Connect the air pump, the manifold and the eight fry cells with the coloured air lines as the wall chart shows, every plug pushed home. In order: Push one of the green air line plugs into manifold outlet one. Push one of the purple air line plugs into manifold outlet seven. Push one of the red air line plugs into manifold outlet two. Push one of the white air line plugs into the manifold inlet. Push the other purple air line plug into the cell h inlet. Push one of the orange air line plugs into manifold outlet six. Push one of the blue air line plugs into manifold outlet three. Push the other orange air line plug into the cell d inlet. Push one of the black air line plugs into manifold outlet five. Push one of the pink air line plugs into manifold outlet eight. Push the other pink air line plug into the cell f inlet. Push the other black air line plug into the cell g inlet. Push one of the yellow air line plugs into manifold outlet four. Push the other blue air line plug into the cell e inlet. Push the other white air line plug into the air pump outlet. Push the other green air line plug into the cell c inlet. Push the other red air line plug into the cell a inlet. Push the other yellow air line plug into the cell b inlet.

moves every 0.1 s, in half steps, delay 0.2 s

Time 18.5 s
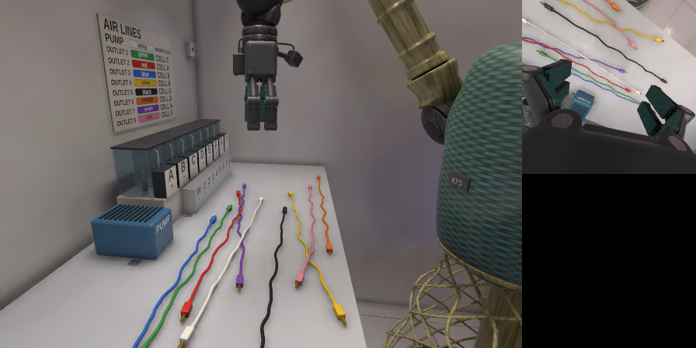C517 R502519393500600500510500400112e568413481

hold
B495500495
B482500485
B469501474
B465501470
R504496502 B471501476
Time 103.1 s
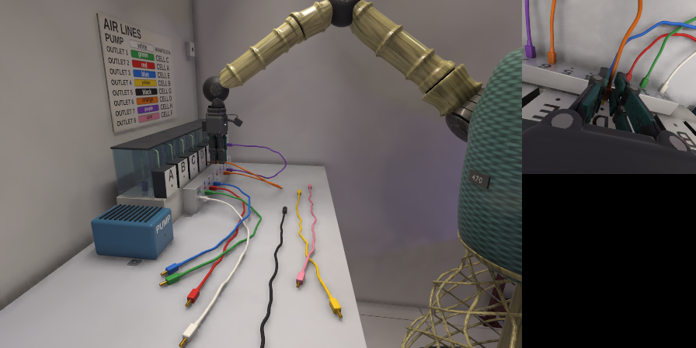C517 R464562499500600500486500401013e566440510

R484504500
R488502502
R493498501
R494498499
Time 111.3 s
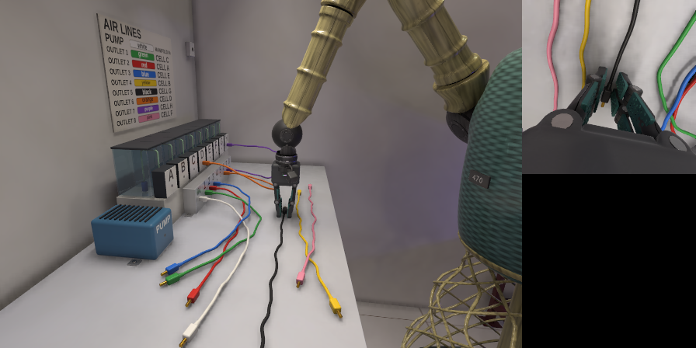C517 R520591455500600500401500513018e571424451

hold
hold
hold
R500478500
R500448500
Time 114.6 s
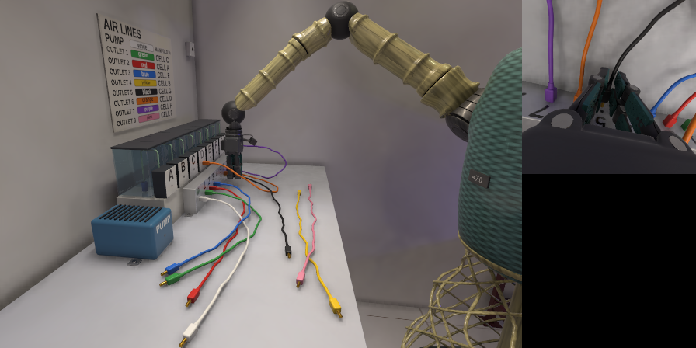C517 R476582519500600500485500401013e569447524

R485500494
R483502498
R484504500
R490504501
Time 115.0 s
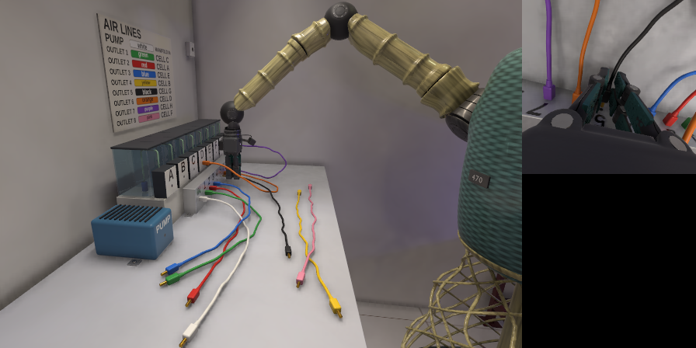C517 R475582519500600500485500401013e568448524

R492500499
R493500501
R493500501
hold
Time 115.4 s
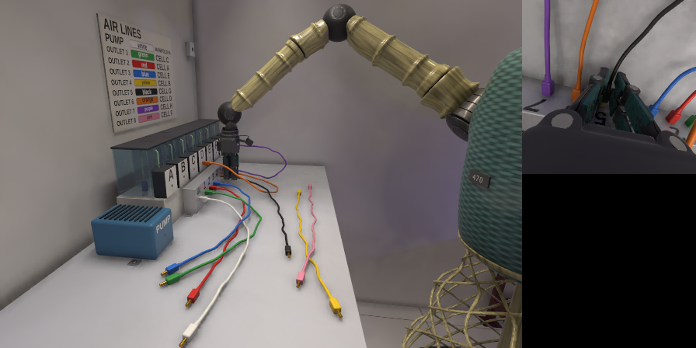C517 R473582519501600500485500401013e566450523

hold
R502500499
R510502497
R510502497
R504500499
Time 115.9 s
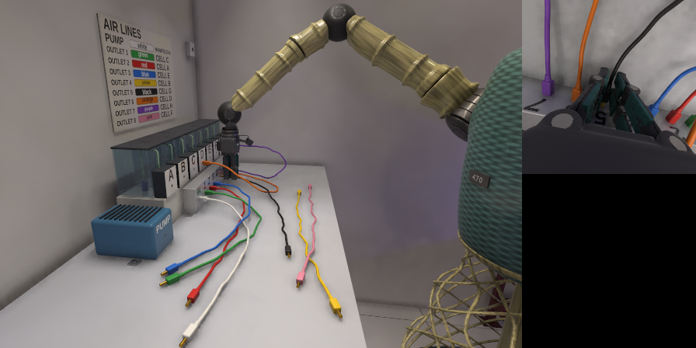C517 R473583519500600500485500401013e566449523

R496502501
R490502501
R488500502
R488498502
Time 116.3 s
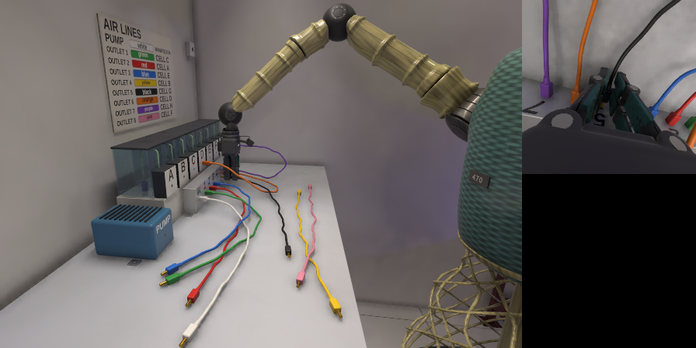C517 R473583519500600500485500401013e566449523

R488498502500500503500
hold
R488498502
hold
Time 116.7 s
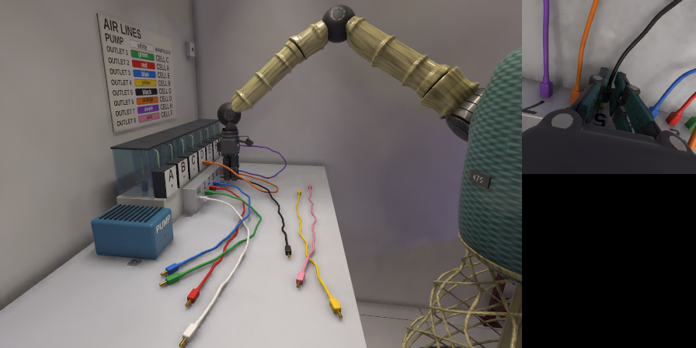C517 R473583519501600500486500401013e566450524

R490498501
R500498500
R509498498
R509496498
R504494499
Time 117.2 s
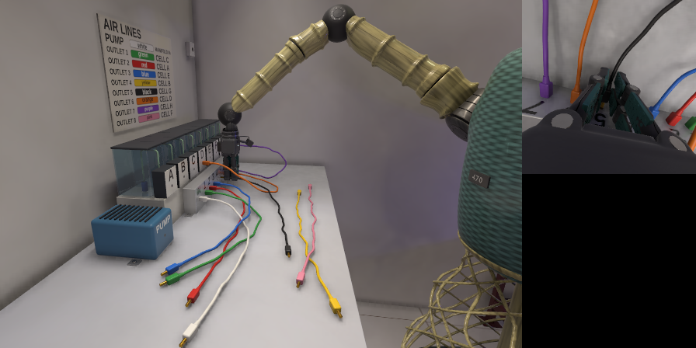C517 R473583519500600500486500401013e566450523

R496498501
R488500502
R488500502
R490498501
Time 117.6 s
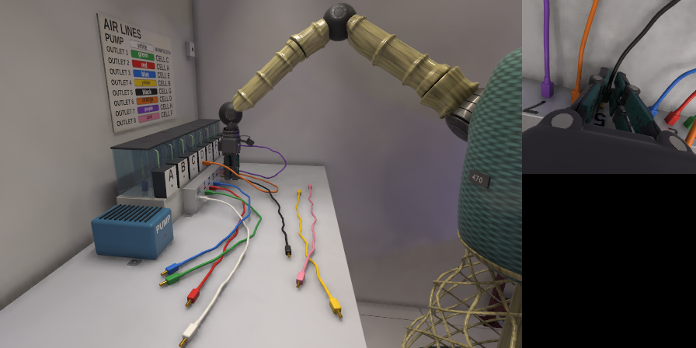C517 R473583519500600500486500401013e567449523

hold
hold
R500498500
R510498499
R512494498
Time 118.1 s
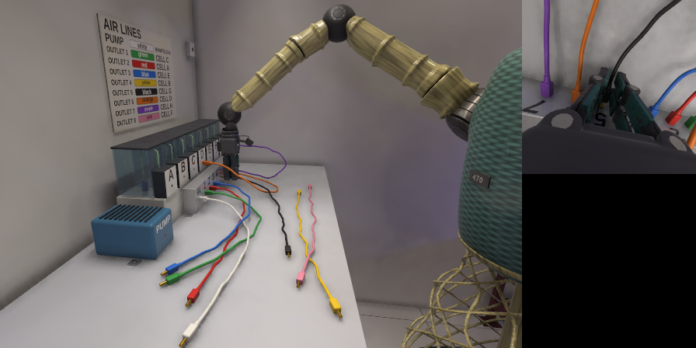C517 R473583519501600500486500401013e566450523

R506490498
R494492499
R487498500
R488502502
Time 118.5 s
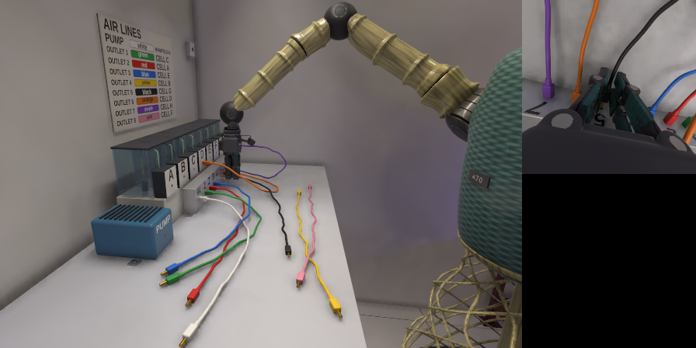C517 R475582519500600500486500401013e567448523

R490500501
hold
hold
R501500502
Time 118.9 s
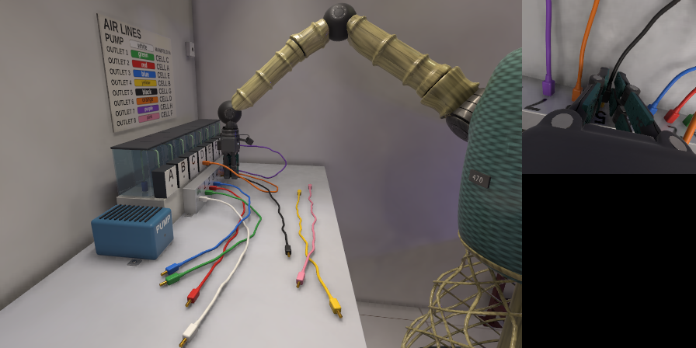C517 R473582519501600500486500401013e566449523

R510500499
R510502499
hold
R494502499
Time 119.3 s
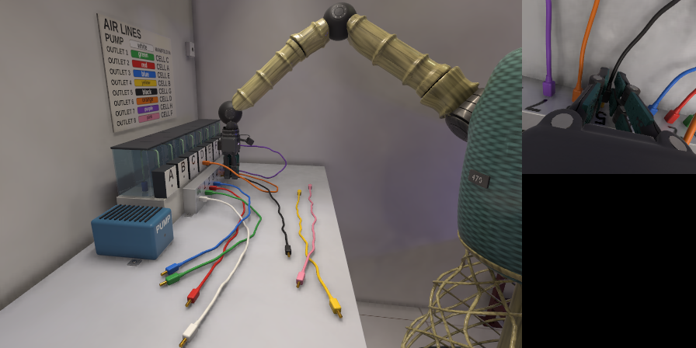C517 R474582519500600500486500401013e567448523

R490502501
R490500501
R490498501
hold
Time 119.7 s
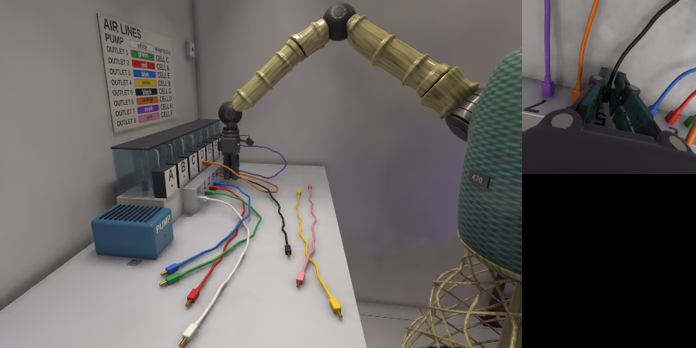C517 R473583519500600500486500401013e566449523

hold
hold
R491500502
R486500502
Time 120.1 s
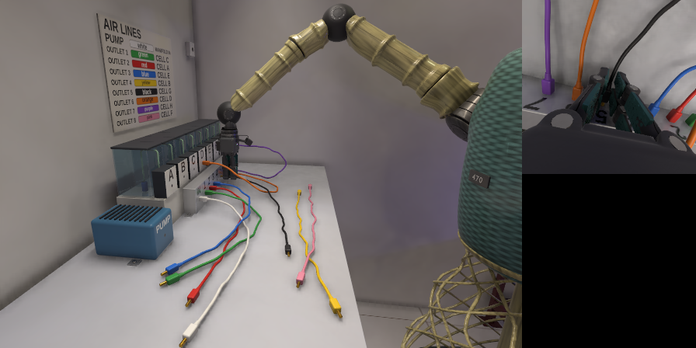C517 R472582519500600500486500401013e566450523

R481500503e493514504
R478500502
R478500502
hold
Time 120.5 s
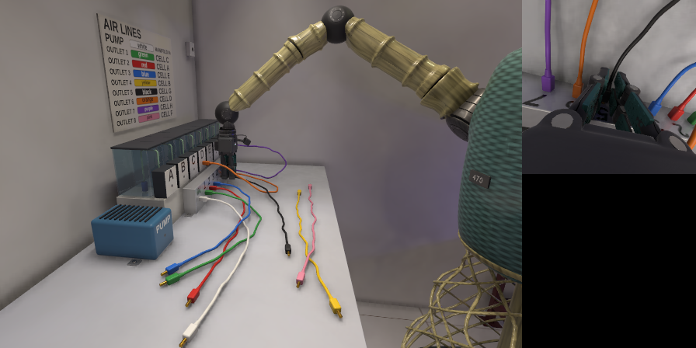C517 R470582520501600500486500401013e565451523

hold
R493500501
R497500500500500503515
R498500501
R500500500501500502500
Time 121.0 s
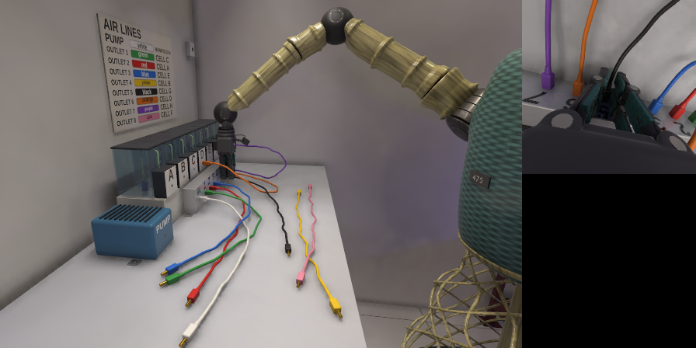C517 R470582520501600500486500401013e564452523

hold
R505494496
R515476496
R525452495500502500500
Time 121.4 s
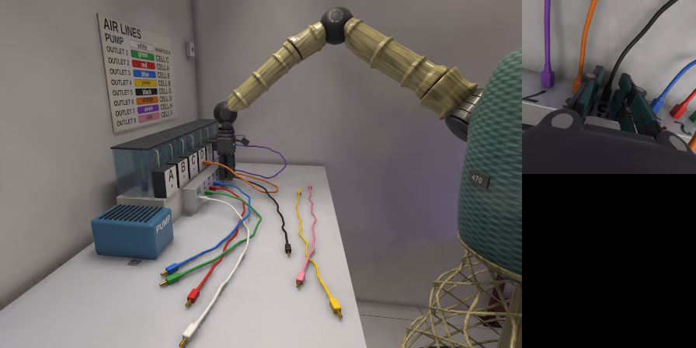C517 R469582520500600500486500401028e565452523

R529424494500508500500
R532408494500516500532e551440496
R535404495500526500500e555436491
R540410495500536500500e556434480
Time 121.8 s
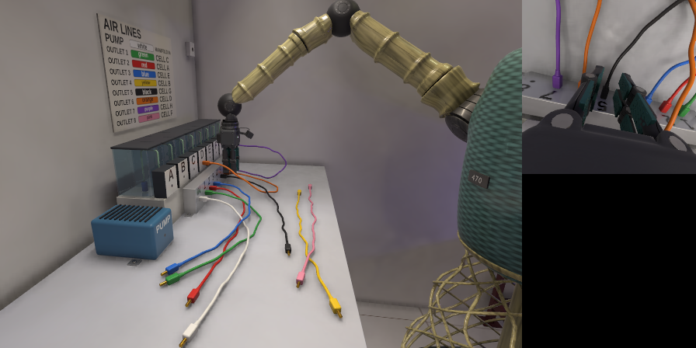C517 R474573519500600500483500401028e571444523

R566438492499544498500
R592470489500548497500
R603488490500552497500
R606496490499554498500
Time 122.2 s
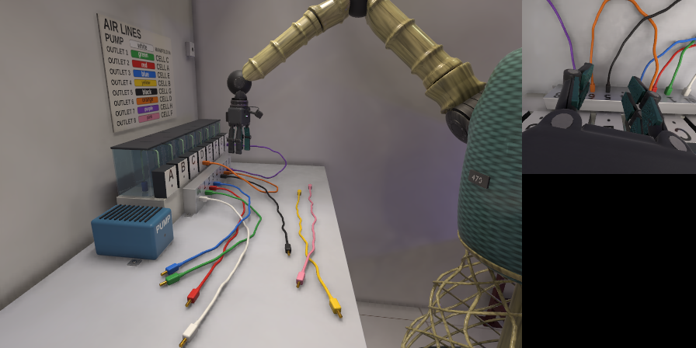C517 R484555518499600500459499409060e584429519

R606500490499556498500e555446460
R608504489500560497500e550450453
R603514487500560497500
R598528489499558498500
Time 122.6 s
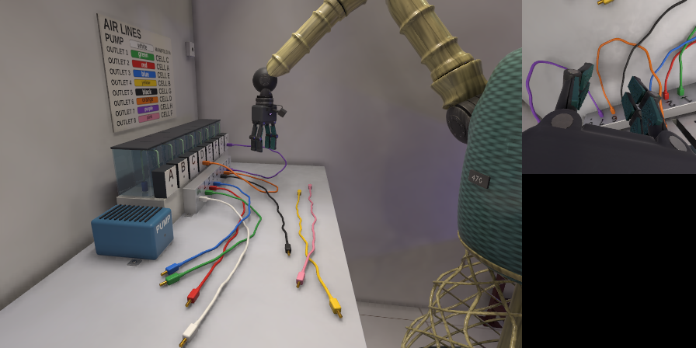C517 R507554516499600500426499433060e597416510

R593544490500556500500
R589554491502552499500
R583558491500546497500
R576556491499542498500
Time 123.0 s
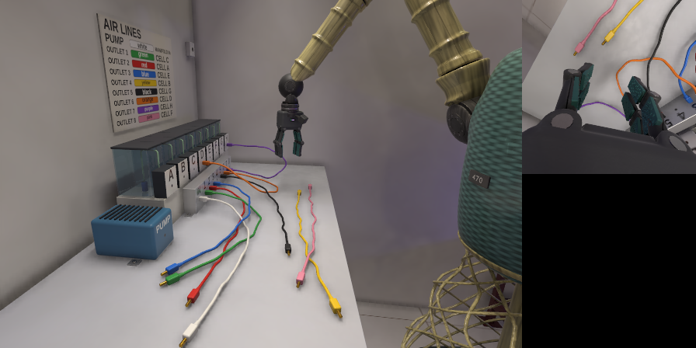C517 R529560514499600500404499472060e603408499

R564548496499538498500
R549536496502532499500
R527520495502518499500
hold
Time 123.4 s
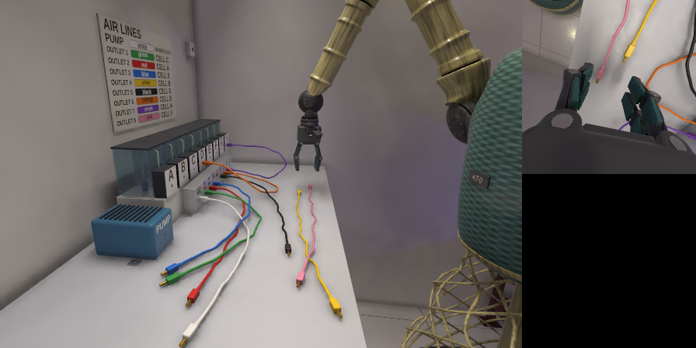C517 R545571512500600500400500502060e599408494

hold
hold
R496522495500500500467e483514514
R495546491
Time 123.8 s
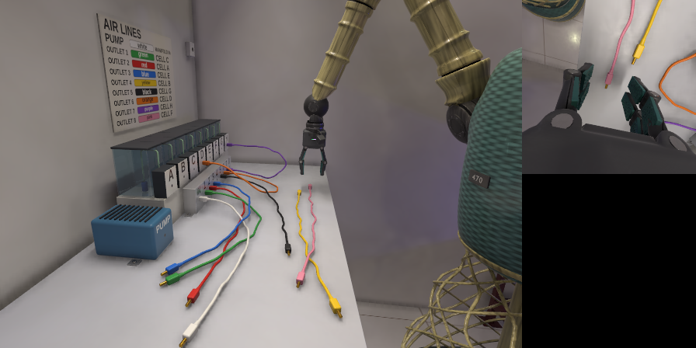C517 R550575512500600500401500514060e598409492

R495560494
R496560495
R500546497
R502532499
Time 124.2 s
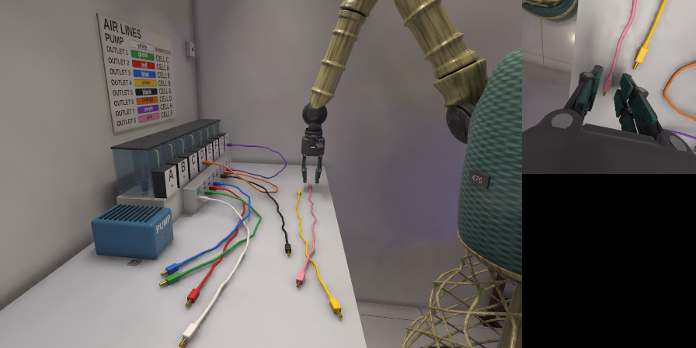C517 R549583511500600500401500514027e590414495

R500516500
R500500500
R502504499
hold
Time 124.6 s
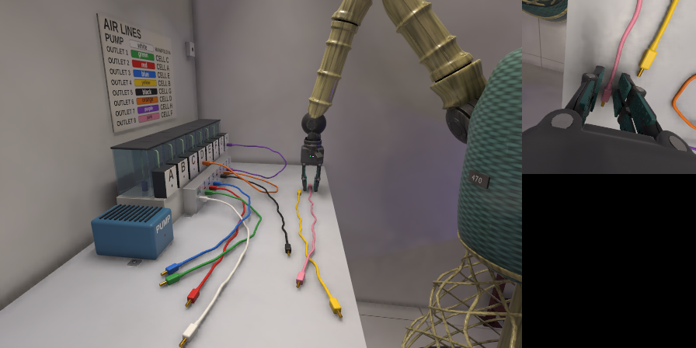C517 R548590511500600500401500514027e585418497

hold
hold
R500500500500500500473
R500502500
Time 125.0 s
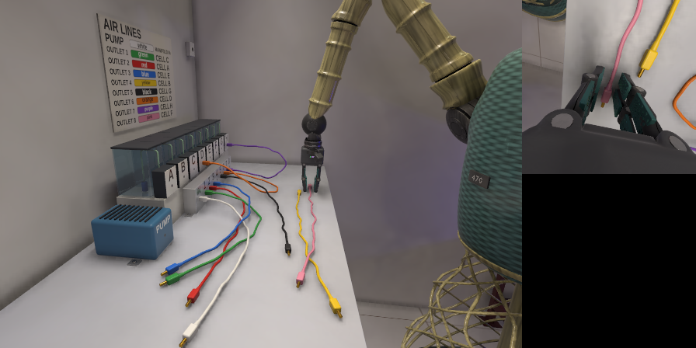C517 R549590511500600500401500514027e584419497

hold
R500502500500502500500
hold
hold
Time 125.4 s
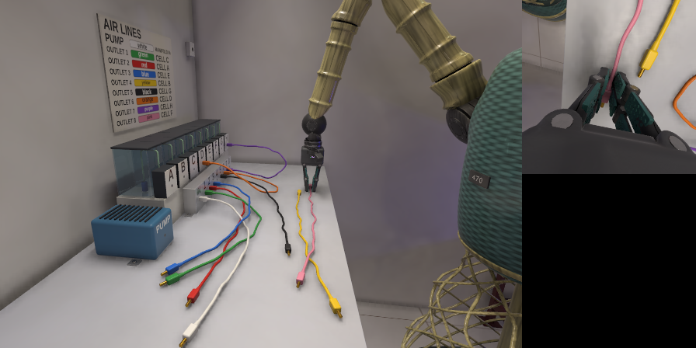C517 R549590511500600500401500514013e584419497

R500478500
R497450500500498500500
R489424506500488500500
R477412514500478500500
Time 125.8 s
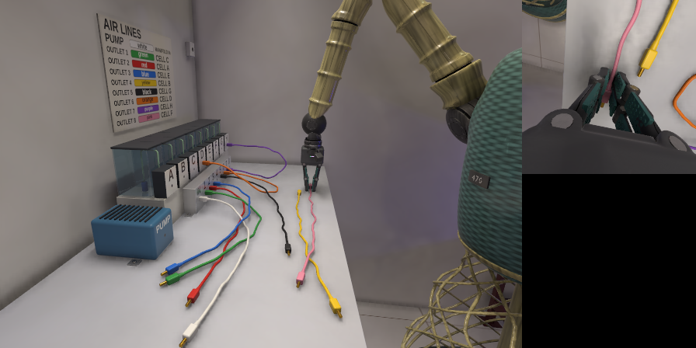C517 R549590511500600500401500515013e586417496

R459416526500470500500
R444426536502464499500e547484528
R436436542500460497500e534496544
R432440546500456500500
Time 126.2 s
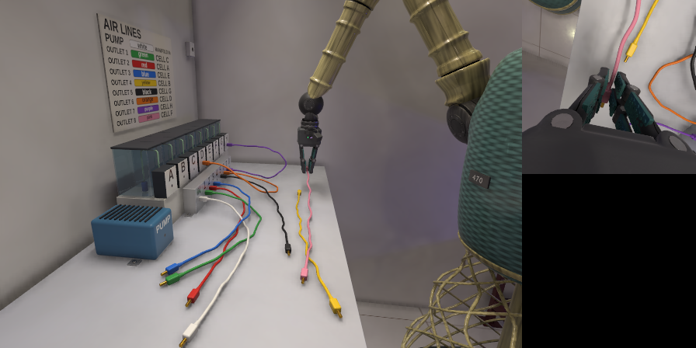C517 R543571514499600500400499499013e600409495

R427448547500452500500
R424458550500450500500
R419472552500450500500
R417484556501448502500
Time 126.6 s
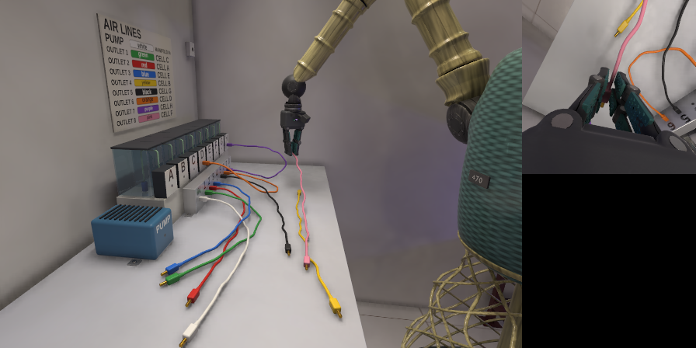C517 R529558524501600500406500466013e605410506

R417494556501448502500e475552573
R415498555501448502500
R415502555501450502500
R417504553500452503500
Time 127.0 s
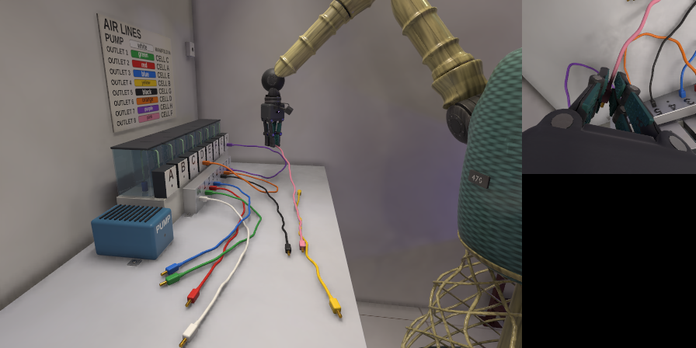C517 R510553536501600500426501432013e601419522

R419516552500454503500
R427534547501456502500
R450564531501460502500e458568540
R475586513501466502500e467564535
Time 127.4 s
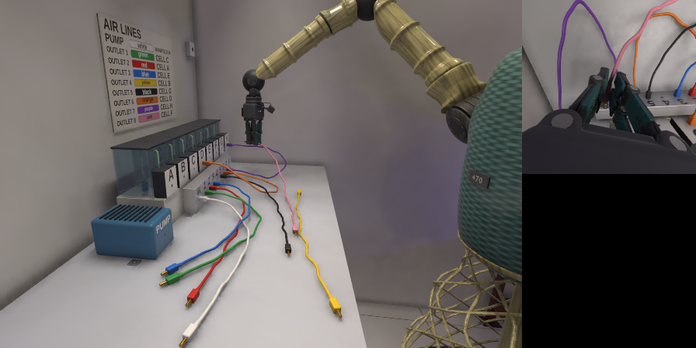C517 R492555548500600500456500410013e592433534

R485590504500474503500
R486582499500482503500
R485564497501490502500
R489544499
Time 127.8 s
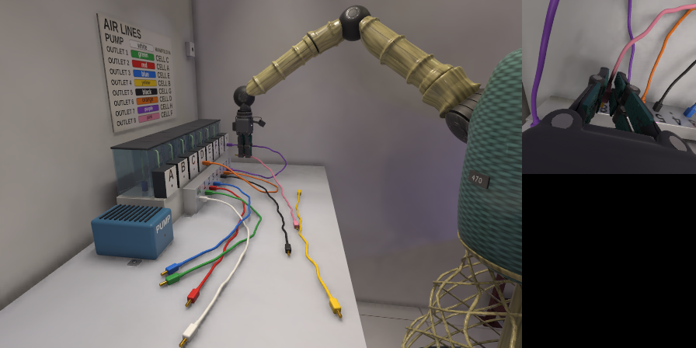C517 R484571553500600500481500402013e584448541

R495520497
R499504498
hold
R500498497
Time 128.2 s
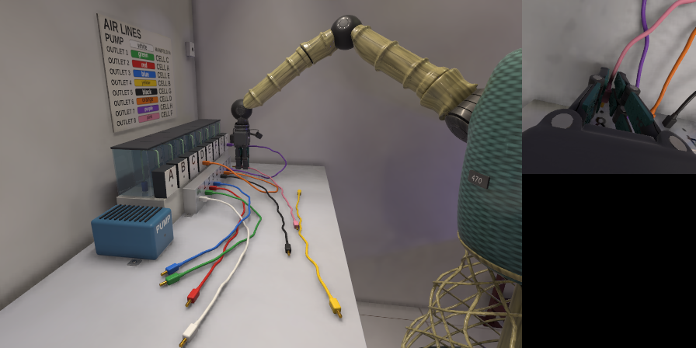C517 R481582554500600500485500401013e578454542

hold
hold
hold
R500498497
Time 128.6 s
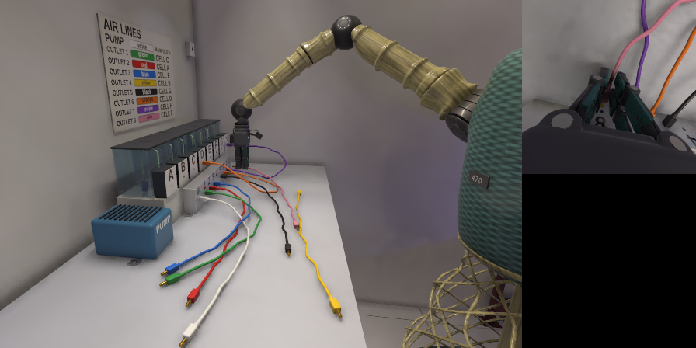C517 R481582553500600500485500401013e578454542

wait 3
R493496498
R486496499
R483502498
R484506500
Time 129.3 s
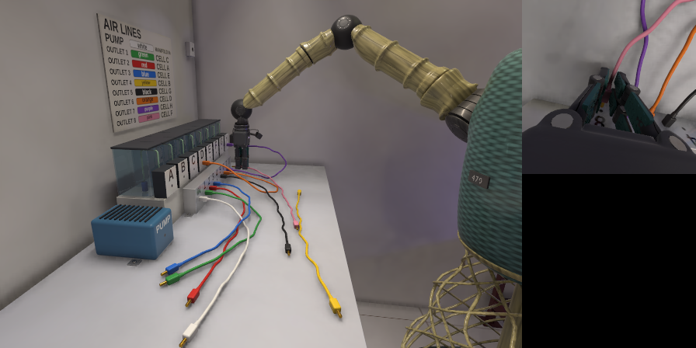C517 R481582553500600500485500401013e578454541

R488502502
R493496501
R494498499
R497498500
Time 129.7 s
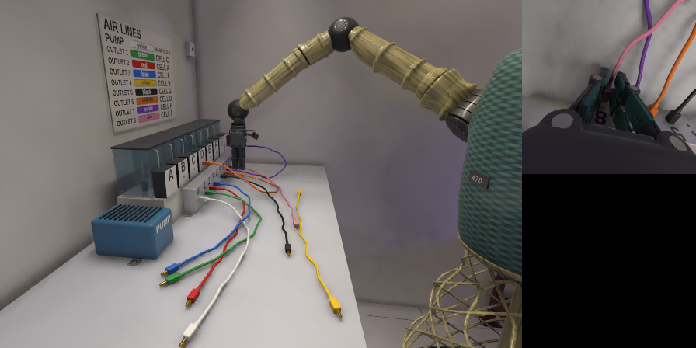C517 R477582553500600500485500401013e575456540

hold
hold
R493498501
R486498502
R478498502
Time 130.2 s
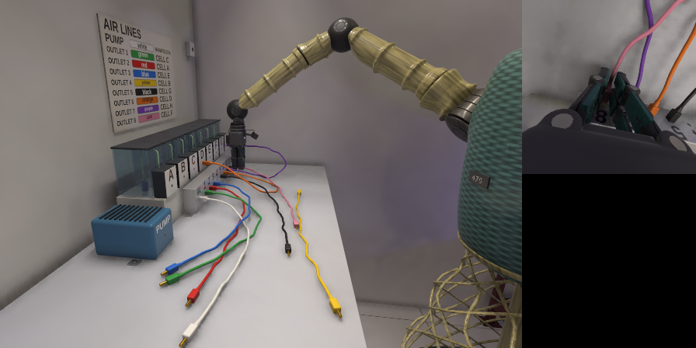C517 R477582553500600500485500401013e575456540

R478498502
R480498501
hold
hold
